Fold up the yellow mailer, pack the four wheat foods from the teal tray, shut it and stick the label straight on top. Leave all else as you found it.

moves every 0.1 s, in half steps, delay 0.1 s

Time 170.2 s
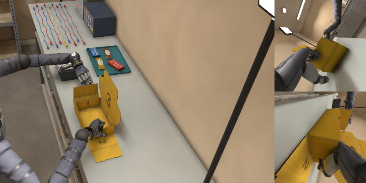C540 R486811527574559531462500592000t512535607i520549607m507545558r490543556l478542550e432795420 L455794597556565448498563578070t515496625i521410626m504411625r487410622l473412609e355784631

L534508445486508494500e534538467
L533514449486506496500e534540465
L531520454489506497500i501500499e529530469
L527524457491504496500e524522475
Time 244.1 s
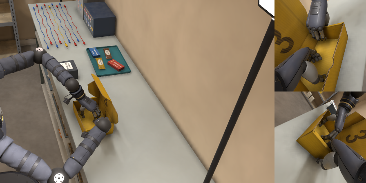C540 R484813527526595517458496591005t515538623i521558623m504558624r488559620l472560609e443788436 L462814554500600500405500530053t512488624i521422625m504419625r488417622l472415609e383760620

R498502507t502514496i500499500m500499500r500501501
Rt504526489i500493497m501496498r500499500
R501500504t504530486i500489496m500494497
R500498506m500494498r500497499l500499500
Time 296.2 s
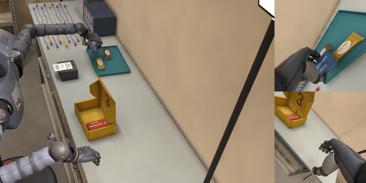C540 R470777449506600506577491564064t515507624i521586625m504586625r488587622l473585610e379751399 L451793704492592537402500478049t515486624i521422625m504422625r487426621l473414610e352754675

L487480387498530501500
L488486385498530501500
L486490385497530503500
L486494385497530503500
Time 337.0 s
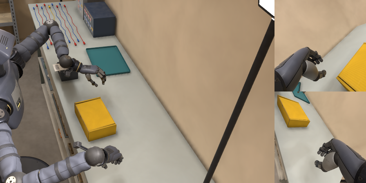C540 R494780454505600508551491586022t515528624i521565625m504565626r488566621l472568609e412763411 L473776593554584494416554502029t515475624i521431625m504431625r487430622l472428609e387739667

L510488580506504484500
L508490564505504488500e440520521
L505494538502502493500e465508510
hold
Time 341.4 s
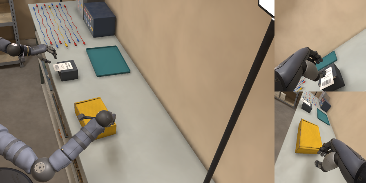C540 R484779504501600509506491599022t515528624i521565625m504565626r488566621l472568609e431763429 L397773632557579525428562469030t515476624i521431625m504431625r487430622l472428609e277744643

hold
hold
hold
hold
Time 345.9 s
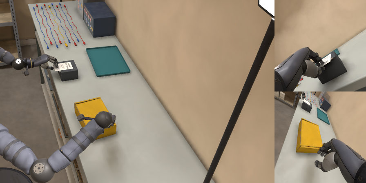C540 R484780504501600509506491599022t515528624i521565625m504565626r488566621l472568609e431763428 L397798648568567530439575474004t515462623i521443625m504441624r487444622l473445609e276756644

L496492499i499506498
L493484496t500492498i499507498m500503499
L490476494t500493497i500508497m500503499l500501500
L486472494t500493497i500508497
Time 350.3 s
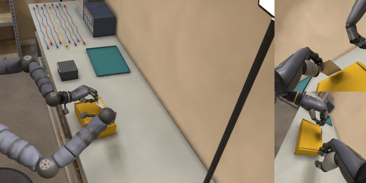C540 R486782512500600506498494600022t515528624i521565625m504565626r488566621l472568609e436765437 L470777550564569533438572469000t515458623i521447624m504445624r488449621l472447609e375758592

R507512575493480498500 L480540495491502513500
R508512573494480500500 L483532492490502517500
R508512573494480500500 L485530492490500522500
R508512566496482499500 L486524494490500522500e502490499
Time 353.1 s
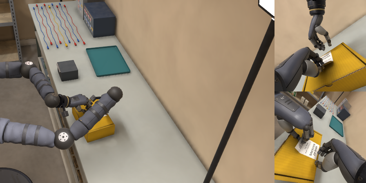C540 R484788547500600498470502595022t515528624i521565625m504565626r488566621l472568609e443764471 L461792546538590522422544455000t515459623i521447624m504446623r488449621l472447609e375765590

R477522529500498500500
R485524519
R491528511
R497528503
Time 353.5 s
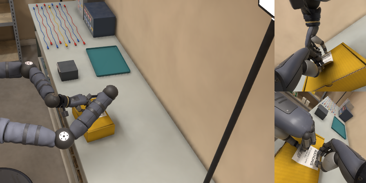C540 R478794554500600498469502595022t515528624i521565625m504565626r488566621l472568609e443768473 L461792546538590522422544455000t515459623i521447624m504446623r488449621l472447609e375765590

R500516500
hold
Ri501501501
hold
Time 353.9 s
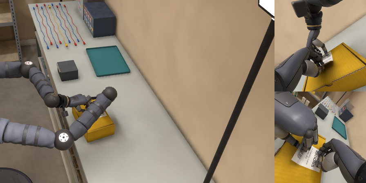C540 R478795554501600499469501595021t515528624i521564625m504564625r488566621l472568609e443768473 L461792546539590522422544455000t515459623i521447624m504446623r488449621l472447609e375765590

Ri501502501m500502501 Lt500495498i499504499m500502499
Lt500498500i500501500m500501500
Lt500501500i500499500m500499500r500499500l500499500
Ri500503501 Lt500502500i500498500m500498500r500497500l500497500
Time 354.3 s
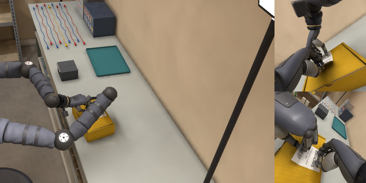C540 R478795554500600499469501595021t515528624i521564625m504564625r488566621l472568609e443768473 L461792546539590522422544455000t515460623i521447624m504446623r488449621l472447609e375765590

Lt500503500i500496500m500496500r500496500l500496500
Rm500503501 Lt500504500i500495500m500495500r500495500l500495500
Lt500512501i500490501m500491502r500489501l501490500
Ri500503501 Lt500514501i500491501m500492502r500488501l500489500
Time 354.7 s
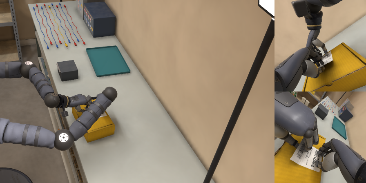C540 R478795554500600499469501595022t515528624i521564625m504565625r488566621l472568609e443768473 L461792546538590522422544455005t515462623i521443624m504442623r488445621l472443609e375765590

Ri500504501 Lt500514501i500493501m500494502l500490500
Lt500511500m500497501
Lt500503500
Ri501504501 Lt500497500m500499500
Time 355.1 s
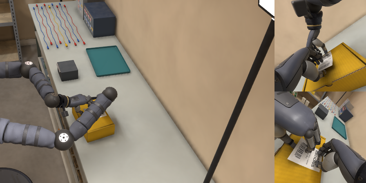C540 R478795554500600499469501595022t515528624i521565625m504565625r488566621l472568609e443768473 L461792546538590522422544455028t515477624i521434625m504434625r488433622l473431609e375765590

L500500500
L495498497t500497500
L488494493
L483494492i500499500
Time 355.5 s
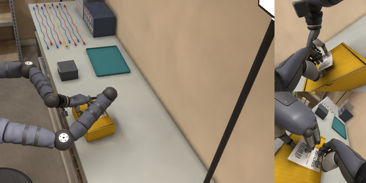C540 R478795554500600499469501595022t515528624i521565625m504566625r488566621l472568609e443768473 L460792545539590522422544455026t515474624i521433625m504433625r488433622l473430609e375764590

Ri500505501 L483494492
L483494490
L485494492
L492496494
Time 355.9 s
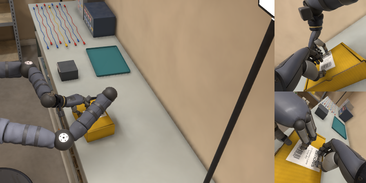C540 R478795554500600499469501595022t515528624i521565625m504566625r488566621l472568609e443768473 L456790543539590522422544455026t515474624i521433625m504433625r488433622l473430609e375764590

hold
hold
L501502502
L500502500501502502500e501490502
L491502490499506504500e500480506
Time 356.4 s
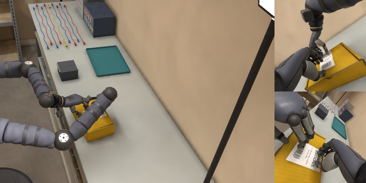C540 R478795554500600499469501595022t515528624i521565625m504566625r488566621l472568609e443768473 L455790543538590522422544455026t515474624i521432625m504433625r488433622l473430609e375764590

L477502477497512505500e499474511
L462506463496520509500e496482516
L456508454495526512500
Ri501505500m500501501 L455512452495530512500
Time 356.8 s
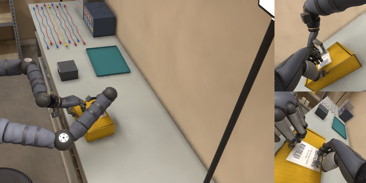C540 R478795554500600499469501595023t515528624i521565625m504566625r488566621l472568609e443768473 L450790538537591517417540462026t515474624i521432625m504433625r488433622l473430609e374760592

L461518457495528512500
L473534472496516507500
Ri500503501 L488550487499506502500
Rt500504499i499500500m500500501 L501554496
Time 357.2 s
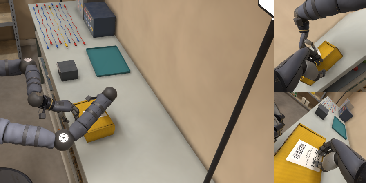C540 R478795554501600499469501595024t515528624i522568625m504565625r488566621l472568609e443769473 L441796528532594508409533477026t515474624i521432625m504433625r488433622l473430609e373765594

Rt500508498i499497499m500499499 L504546501
R498510499t500508498i499496499m500498499 L510534506
R495510495i500497500m500499500 L510524507
R489508491t500503499 L507512504
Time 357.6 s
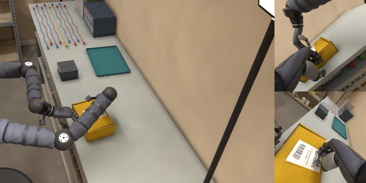C540 R478795554500600499469501595016t515534623i521566624m504564624r488566621l472568609e443769473 L442804528532594508408533477026t515474624i521432625m504433625r488433622l473430609e373769594

R484508488t500493502i501500501m500502501
R479510485m500503501 L502500499
R475510484
R472510483i500502501m500502501
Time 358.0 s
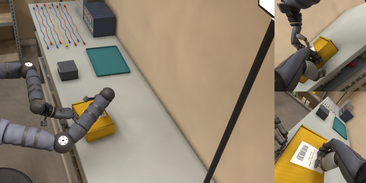C540 R474795552501600499469501595019t515531624i521564625m504565625r488566621l472568609e443770468 L443806529532594508408533477026t515474624i521432625m504433625r488433622l473430609e372770594

R472512481t501497501 L500500500
R470512482498500501500i500503501m500499500
R470510482t501498500
R470510482t501498500e495502468
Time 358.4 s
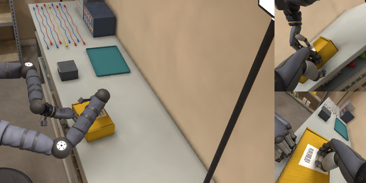C540 R468796549501600499469501595022t514528625i521565625m504565625r488566621l472568609e442772462 L443806529532594508408533477026t515474624i521432625m504433625r488433622l473430609e372770594

R470510482i501502501m500501501
R472510481t501500500
R472510483t500501500i501502501
R475512484
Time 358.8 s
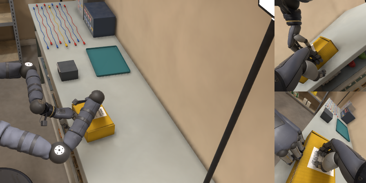C540 R462796546501600500469501595023t516527625i521566626m504565625r488566621l472568609e441772456 L443806529532594508408533477026t515474624i521432625m504433625r488433622l473430609e372769594

R480512487
R487510491
hold
hold
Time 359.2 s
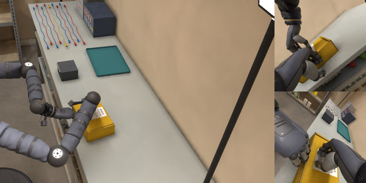C540 R459796544501600500469501595023t516528624i521566626m504565625r488566621l472568609e440773454 L443806529532594508408533477026t515474624i521432625m504433625r488433622l473430609e372769594

hold
R499502498t499497500i500506500m501506500r500503500l500504500 L489486505
R499492498 L477472513t500504500i500495500m500495500r500495500l500495500
R500482500i500506500m501506500l500503500 L471462531499504502500t500512500i500488500m500488500r500489500l500489500
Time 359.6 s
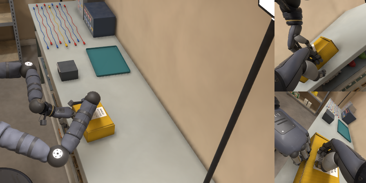C540 R459795544500600499469501595029t515526625i521570626m505569625r488569621l473571609e440772454 L441803530532594508408533477028t515475624i521431625m504432625r488432622l472429609e372768596

R499472498t500497500m500503500r500503500l500503500 L470454548499508504500t500511500r500489500
R502462491500502500500t500489500i500509500m499509500r500511500l500509500 L470446564499510504500m500493500l500493500
R509456479500506500500t500485500i500512500m499513500r500515500l500515500 L471442573499512504500
R520462455502514499500 L470442577499512504500
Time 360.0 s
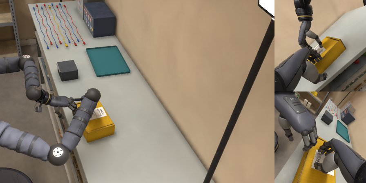C540 R459788542500600499471501596048t515516625i521579626m504579626r488579622l472581609e441769453 L434792543530595505406530483050t515485624i521421625m504421625r488421622l472418609e365764610

R530472429504520499500 L471446581500512506500e441468577
R533478418506524500500 L478454585501514504500e435472572
R534478415506524500500e474484424 L484460590501512502500e428482568
R535482417504524501500e472480429 L488468597500512500500e424490563
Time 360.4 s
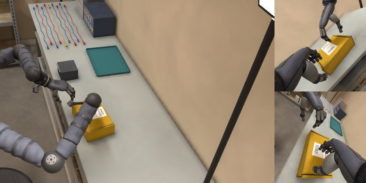C540 R466783525501600503487497599059t515510625i521584626m504584625r488585622l473587609e436767438 L430782561528596503404528492050t515486624i521421625m504421625r488421622l472418609e351759626

R535480419504524501500 L493472600500510500500
R533482418504524501500 L492478598500510500500
R535480417504524501500 L493478593500510500500
R535480417504524501500 L496480580500510500500
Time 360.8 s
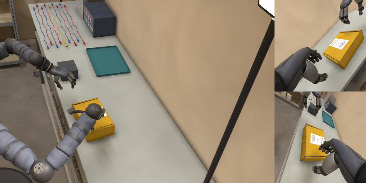C540 R473778508501600506505494600059t515510625i521584626m504585625r488585621l473587609e429763425 L428777582528596500404528500050t515486624i521421625m504421625r488421622l472418609e335758637

R534480422504524501500 L496486559
R529484434502520499500 L497494532500502500500
R521488448502514499500 L499498511
R511494472502508499500
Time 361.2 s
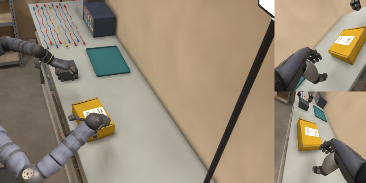C540 R479775494502600509519491598060t515510625i521584626m504585625r488585621l473587609e423759417 L427775590528596499404528503050t515486624i521421625m504421625r488421622l472418609e330757640

hold
R501500502
hold
hold
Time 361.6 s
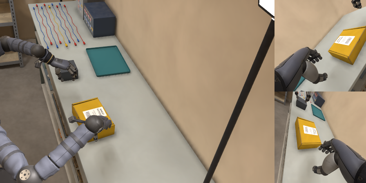C540 R480775493502600509520491597060t515510625i521584626m504585625r488585621l473587609e422759416 L428775590528596500404528503050t515486624i521421625m504421625r488421622l472418609e330757640

hold
hold
hold
hold
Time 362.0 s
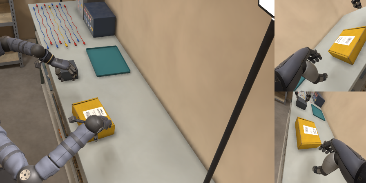C540 R480775493502600509520491597060t515510625i521584626m504585625r488585621l473587609e422759416 L428775590528596500404528503050t515486624i521421625m504421625r488421622l472418609e330757640

hold
hold
hold
hold
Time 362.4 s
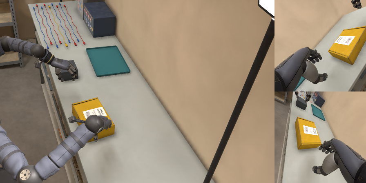C540 R480775493502600509520491597060t515510625i521584626m504585625r488585621l473587609e423759416 L428775590528596500404528503050t515486624i521421625m504421625r488421622l472418609e330757640

done
